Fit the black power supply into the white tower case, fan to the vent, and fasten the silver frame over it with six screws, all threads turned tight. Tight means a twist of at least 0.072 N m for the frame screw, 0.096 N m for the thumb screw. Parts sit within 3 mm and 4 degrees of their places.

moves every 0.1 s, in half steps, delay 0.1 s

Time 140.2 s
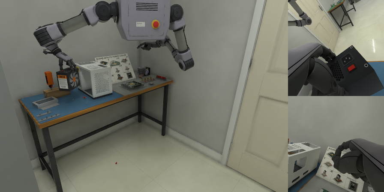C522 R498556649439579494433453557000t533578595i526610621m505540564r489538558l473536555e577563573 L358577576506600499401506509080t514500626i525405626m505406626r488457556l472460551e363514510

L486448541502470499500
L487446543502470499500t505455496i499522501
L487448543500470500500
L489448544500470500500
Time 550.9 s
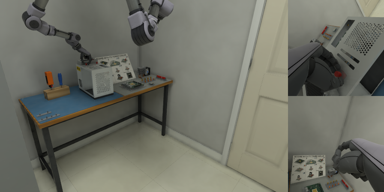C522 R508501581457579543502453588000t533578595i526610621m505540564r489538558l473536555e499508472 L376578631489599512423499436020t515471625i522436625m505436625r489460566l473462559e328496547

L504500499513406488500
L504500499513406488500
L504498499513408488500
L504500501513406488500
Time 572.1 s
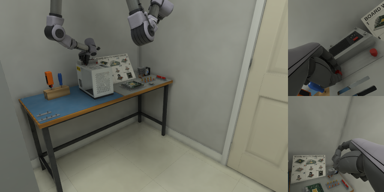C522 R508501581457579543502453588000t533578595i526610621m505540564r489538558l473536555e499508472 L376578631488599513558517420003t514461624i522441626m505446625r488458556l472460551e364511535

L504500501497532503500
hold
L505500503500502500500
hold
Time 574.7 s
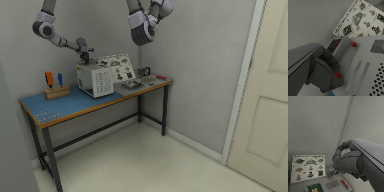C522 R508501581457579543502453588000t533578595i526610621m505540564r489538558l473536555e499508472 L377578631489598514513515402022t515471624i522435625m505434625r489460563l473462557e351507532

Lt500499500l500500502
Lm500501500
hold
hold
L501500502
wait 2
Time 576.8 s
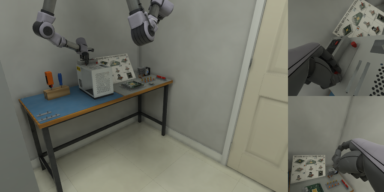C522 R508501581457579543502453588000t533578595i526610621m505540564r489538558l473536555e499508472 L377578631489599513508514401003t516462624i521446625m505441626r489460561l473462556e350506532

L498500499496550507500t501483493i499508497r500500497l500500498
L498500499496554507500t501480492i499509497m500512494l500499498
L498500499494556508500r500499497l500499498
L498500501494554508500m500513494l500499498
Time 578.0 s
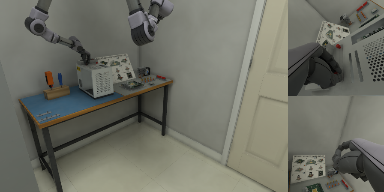C522 R508501581457579543502453588000t533578595i526610621m505540564r489538558l473536555e499508472 L377578631489598514456507411003t516462624i521447625m505442626r488457556l472460551e338502535

L498500501497520503500
L498500501495542505500
L498500501494552508500
L498500501494550508500
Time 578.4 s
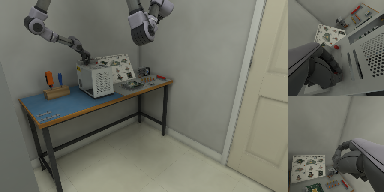C522 R508501581457579543502453588000t533578595i526610621m505540564r489538558l473536555e499508472 L377578631489598513437503423002t516462624i521447625m505442625r488457556l472460551e334500539

L500498500497534505500
hold
hold
L501500502
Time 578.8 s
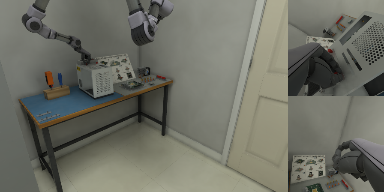C522 R508501581457579543502453588000t533578595i526610621m505540564r489538558l473536555e499508472 L376578631489598514426501433002t516462624i521447625m505442625r488457556l472460551e331498542

L501500502498504501500
L500500500497522503500
L498500501495540505500
L498500501494550508500
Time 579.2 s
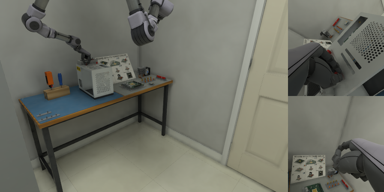C522 R508501581457579543502453588000t533578595i526610621m505540564r489538558l473536555e499508472 L376578630489598514415498448002t516462624i521447625m505442625r488457556l472460551e328496546

L498500501494550508500t500479491i500507497
L500498500497532503500
L500498500498514501500
L501500502
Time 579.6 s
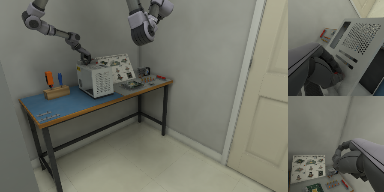C522 R508501581457579543502453588000t533578595i526610621m505540564r489538558l473536555e499508472 L376578630489598514406495465002t517462624i521447625m505443625r488457556l472460551e325494553

hold
Lt498484494i500505498m500508496
Lt499495498i500502499m500503499
Lt500501500i500499500m500499500
hold
Li500499500m500499500
Lt499500500i500499500m500499500
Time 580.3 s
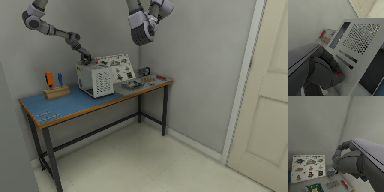C522 R508501581457579543502453588000t533578595i526610621m505540564r489538558l473536555e499508472 L376578631489599513406495465007t517465624i521445625m505441626r488457556l472460551e325494553

Lt499502500i500497500m500497500
Lt499507499i501491500m500493499r500501503l500501502
Lt498507499i501489500m500495499r500502506l500501504
Lt498505500i501493501m500498500r500503507l500501504
Lt499501501i500498501r500501506l500501504
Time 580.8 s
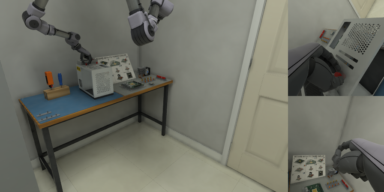C522 R508501581457579543502453588000t533578595i526610621m505540564r489538558l473536555e499508472 L376578631489599513406495465021t515472624i522435625m505435625r489460561l472461555e325494553

Lr500500504l500501504
Lr500500503l500501503
Lt500499500l500501502
Lr500500501
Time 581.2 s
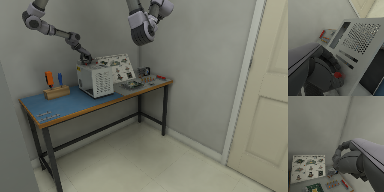C522 R508501581457579543502453588000t533578595i526610621m505540564r489538558l473536555e499508472 L376578631489599513406495465020t515471625i522435626m505436625r489460566l473462559e325494553

Lt500497500i500503500m500501500
Lt500494500i499506500m500505500l500500501
Li499506500
Lt500495500i499507500m500505500
Lt500499500i499507500m500505500
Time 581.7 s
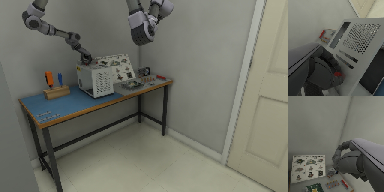C522 R508501581457579543502453588000t533578595i526610621m505540564r489538558l473536555e499508472 L376578631489599513406494465010t515466625i521442626m505441625r489460566l473462560e325494553

Li499507499m500505500
Lt500493498i500503498m500502499
Lt501484495i500505497m500504497r500500498l500500498
Lt503476491i499509496m500508495r500500497
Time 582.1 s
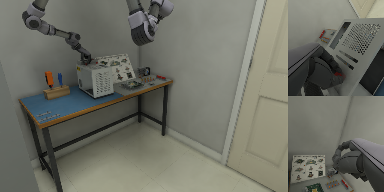C522 R508501581457579543502453588000t533578595i526610621m505540564r489538558l473536555e499508472 L376578631489599513406494465006t515465625i521445625m505442625r489460566l473462559e325494553

Lt503476491i499510496m500510495r500500497l500500497
L502498499500504500500m500511495r500500497
L501498502499520502500i499510496r500500497l500500498
L501500502495538505500r500500497l500500498
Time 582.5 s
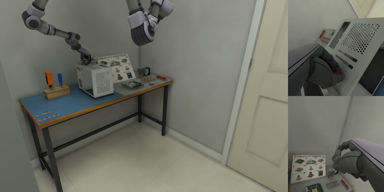C522 R508501581457579543502453588000t533578595i526610621m505540564r489538558l473536555e499508472 L376578630489599513406494468004t515463624i521446625m505442625r489460562l473462557e324493554

L501500502494550508500m500511494r500500497l500500498
L501498502494554508500
L501498502494558508500t501478491r500499497l500499498
L501498502494554508500
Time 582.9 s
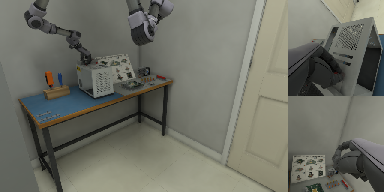C522 R508501581457579543502453588000t533578595i526610621m505540564r489538558l473536555e499508472 L376578630489598514401488507002t517462624i521447625m505443624r489460558l473462554e326494563

L501498502495536505500
Lt499479491r500499499l500499498
L502498501
hold
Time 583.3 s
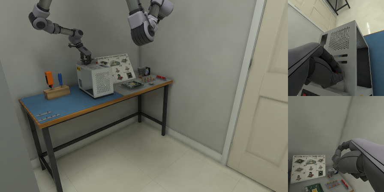C522 R508501581457579543502453588000t533578595i526610621m505540564r489538558l473536555e499508472 L376578631489598513404486523002t518462624i521447625m505443624r488458556l472461551e328495566

Lt498484494i500506498m500507497r500499500
Lt499495498i500502499m500503499r500499500
Lt500501500i500499500m500499500r500501500l500500501
Lr500501500
Li500499500m500499500
L501500502t499500500i500499500m500499500
Lt499502500i500497500m500497500
Lt498506499i501490500m500493500r500501503l500501502
Lt497507499i501489500r500501505l500501504
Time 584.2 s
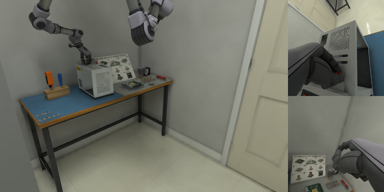C522 R508501581457579543502453588000t533578595i526610621m505540564r489538558l473536555e499508472 L376578631489598513404486523009t518466625i521444625m505440625r488459556l472461552e328495566

Li501493500m500497500r500502506l500502505
Lt498502500i500498500r500501506l500501504
Lt499499501m500501501l500501503
Lr500499503l500500502
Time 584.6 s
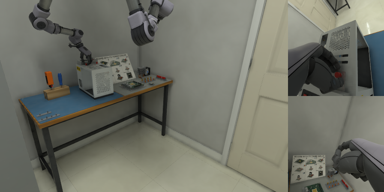C522 R508501581457579543502453588000t533578595i526610621m505540564r489538558l473536555e499508472 L376578631489598513404486523022t515472624i522435625m505435625r489461564l473463558e328495566

Lt500499500
hold
L500500500499496498500
L498500501503468495500
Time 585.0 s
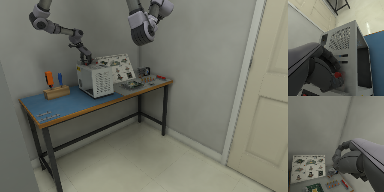C522 R508501581457579543502453588000t533578595i526610621m505540564r489538558l473536555e499508472 L376578631489599513403487520020t515471624i522435625m505436626r489460566l473462559e328495566

L498500501508438492500
L499502498510420489500
L502500499510422489500
L502498501506450492500
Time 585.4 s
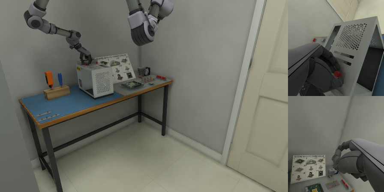C522 R508501581457579543502453588000t533578595i526610621m505540564r489538558l473536555e499508472 L376578631489599512405493469020t515471624i522435625m505436626r489460566l473462559e324493556

hold
hold
hold
Lt500499500m500502499
Lt500496500i500503500m500506499
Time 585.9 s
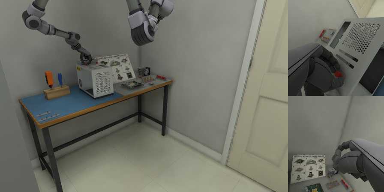C522 R508501581457579543502453588000t533578595i526610621m505540564r489538558l473536555e499508472 L376578631489599513406494465020t515471624i522435625m505436626r489460566l473462559e325494554

Lm500505500
Lt500496500i500503500m500504500
Lt500496500i500503500m500504500
Lt500496500i500503500m500505500
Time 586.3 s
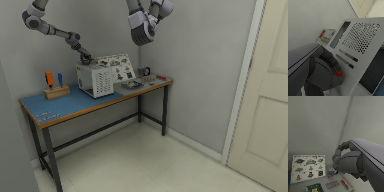C522 R508501581457579543502453588000t533578595i526610621m505540564r489538558l473536555e499508472 L376578631489599513406494466011t515466624i522439625m505442625r489460566l473462559e325494554

Lt500501500i500503500m500499500
Li500503501m500499500
Li500503501
Li500505500
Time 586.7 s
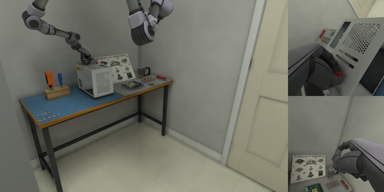C522 R508501581457579543502453588000t533578595i526610621m505540564r489538558l473536555e499508472 L376578631489599513406494466010t515467624i521442626m505441626r489460566l473462559e325494554

Lt500496499i500503499m500503499
Lt501489497i500506497m500506497r500500498l500500498
L500500500500502500500r500500497
L500500500499518502500t501488496i499507497m500506497r500500497l500500497
L498500501497538505500t502486495m500506497r500500497
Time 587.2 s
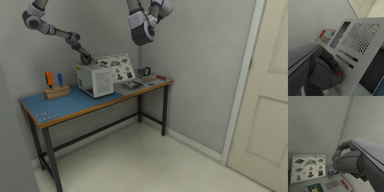C522 R508501581457579543502453588000t533578595i526610621m505540564r489538558l473536555e499508472 L376578631489599513405493470006t515465624i521444625m505443625r489460563l473462557e325494555

L498500501494552508500t502486495i499507498m500507497r500500497l500500498
L498500501494556508500t502484494i499508497m500508496l500500498
L498500501494558508500t501483494i499510496m500509496r500499497l500500498
L498500501494554508500t499487496i499508497m500506498l500499498
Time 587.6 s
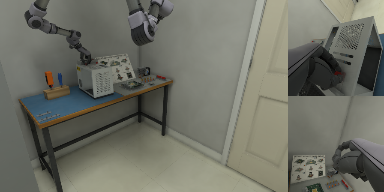C522 R508501581457579543502453588000t533578595i526610621m505540564r489538558l473536555e499508472 L376578631489598514401489503005t517463623i521444625m505444624r489460560l473462555e326493563

L500498500495534505500r500499497l500499498
Lt497486495i499509497l500499498
L499500498498502501500t497484493i499510496m500506496r500499498l500499498
Lt498482493i499512496m500508496
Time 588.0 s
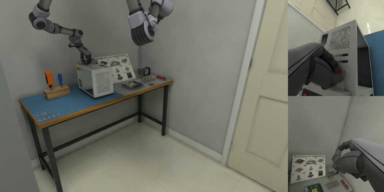C522 R508501581457579543502453588000t533578595i526610621m505540564r489538558l473536555e499508472 L376578631489598513404486523004t517463624i521443625m505444625r488458557l473461552e328495566

Lt498481492i499512495r500499499l500499499
Lt498485495i499509497m500506497
Lt499495498i500503499m500502499
Lt500501500i500499500m500499500r500501501l500501501
Li500499500
Li500499500m500499500
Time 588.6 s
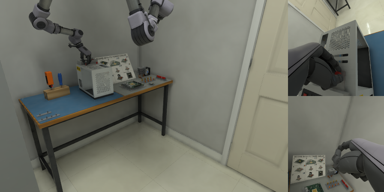C522 R508501581457579543502453588000t533578595i526610621m505540564r489538558l473536555e499508472 L376578631489599513404486523007t518465624i521443625m505443625r488458556l472461552e328495566

Lt499500500i500499500m500499500
Lt500503500i500497500m500497500
Lt499506500i501494500m500494500r500501502l500500502
Lt498506500m500493499r500501505l500501504
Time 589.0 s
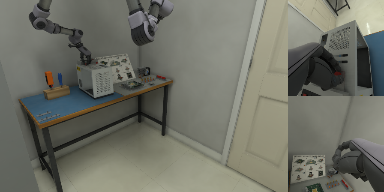C522 R508501581457579543502453588000t533578595i526610621m505540564r489538558l473536555e499508472 L376578631489599513404486523014t517468624i522439625m505439625r488458557l473461553e328495566

Lt498503500m500496500r500502506l500501505
Lm500499500r500501506l500501505
Lr500500504
Lr500500503
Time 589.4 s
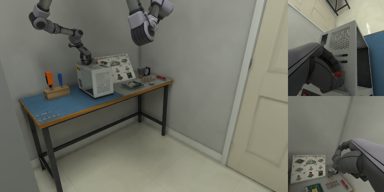C522 R508501581457579543502453588000t533578595i526610621m505540564r489538558l473536555e499508472 L376578631489599513404486523020t515471624i522436625m505435625r489460565l473462559e328495566

Ll500500501
hold
L501500502502494499500
L501500502503468497500
L501500502506438492500
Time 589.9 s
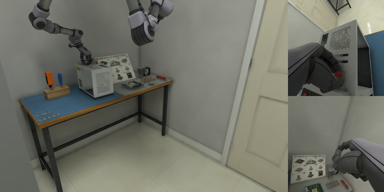C522 R508501581457579543502453588000t533578595i526610621m505540564r489538558l473536555e499508472 L376578631488598513402487514020t515471624i522436625m505436625r489460566l473462559e327494565

L500500500510422489500
L502500499510422489500
L503500497506450492500
hold
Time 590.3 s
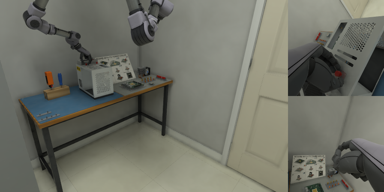C522 R508501581457579543502453588000t533578595i526610621m505540564r489538558l473536555e499508472 L376578631489599512406493467020t515471624i522436625m505436625r489460566l473462559e325494554

hold
L501500502502500499500
hold
hold
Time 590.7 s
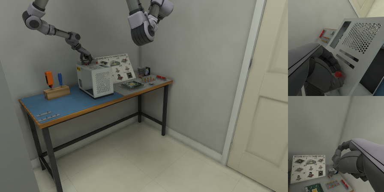C522 R508501581457579543502453588000t533578595i526610621m505540564r489538558l473536555e499508472 L376578631489598513406494465020t515471624i522436625m505436625r489460566l473462559e325494554

Li500502500m500501500
Lt500496500i500505500m500504500
Lm500504500
Li499506500m500504500
Lt500497500i499505500m500505500
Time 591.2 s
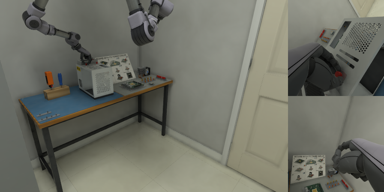C522 R508501581457579543502453588000t533578595i526610621m505540564r489538558l473536555e499508472 L376578631489598513406494465011t515468624i521442626m505440625r489460566l473462559e325494554

Lt500497500i499506499
Lt500499500i500501499m500505500
Lt500502500m500505500
Lt500499500i500502500m500501500
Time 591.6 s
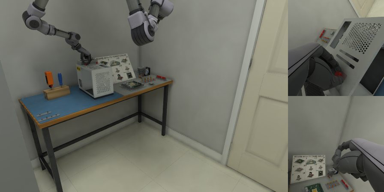C522 R508501581457579543502453588000t533578595i526610621m505540564r489538558l473536555e499508472 L376578631489598513406494465009t515468624i521442625m505445626r489460566l473462559e325494554

Lt500491498i499506499m500502498r500500499l500500499
Lt501486496i499508498m500505497r500500497l500500497
Lt501485495i499509496m500506496
L500500500500504500500t502485495i499510496m500507496r500500497l500500497
